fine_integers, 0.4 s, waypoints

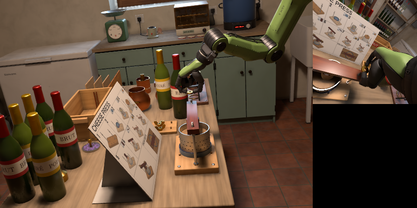R 471 -341 969, 0 0 -100, 75 -67 0, 10, tips 18 29 107, 18 64 107, 6 45 63, -10 42 56. Base. Camera 1001 701 1408, -32 -87 -37, -91 39 -12
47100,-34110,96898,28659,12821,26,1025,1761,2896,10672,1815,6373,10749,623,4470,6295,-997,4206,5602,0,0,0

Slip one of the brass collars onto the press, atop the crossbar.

46928,-34077,95185,28287,13528,-270,0,1825,3667,10267,1899,5497,10375,623,4426,6298,-992,4127,5648,0,0,0
